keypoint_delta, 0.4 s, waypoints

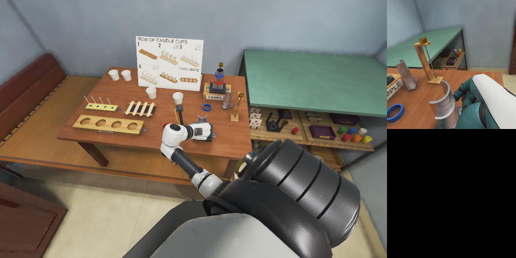R 49 634 522, 13 67 73, 99 -7 -12, 27, tips 15 15 124, 15 71 126, 7 45 62, -10 42 56, -22 42 51. Base. Head -45 52. Camera 721, 0 79 62, 100 0 0

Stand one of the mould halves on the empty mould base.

R501500499516498498486500502t502516498i501484496m500500501r500501499l500500500 B500500500
